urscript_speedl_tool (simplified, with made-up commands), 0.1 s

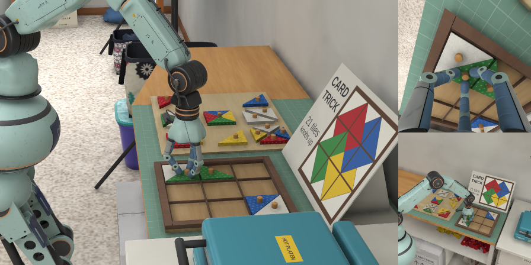R -19 806 1507, 0 100 0, 99 0 15, 22, tips 0 -19 146, 17 10 146, -16 9 146. Base. Camera 842, 1 42 91, 100 -2 0

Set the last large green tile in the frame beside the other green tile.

speedl(in_tool([0.000, 0.000, 0.000, 0.00, 0.00, 0.00]), a=5)
rq_move(204)
set_thumb([0.000, 0.000, 0.000])
set_index([0.000, 0.000, 0.000])
set_middle([0.000, 0.000, 0.000])
set_base([0.000, 0.000, 0.00])
